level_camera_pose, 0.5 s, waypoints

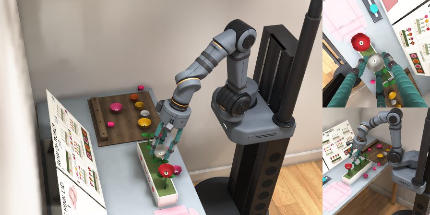R 48 1157 1170, -27 95 -14, -84 -31 -44, 50. Base. Camera 1332, 3 63 77, 100 -5 0
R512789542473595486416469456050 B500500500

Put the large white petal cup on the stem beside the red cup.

R512793542473595486416469456047
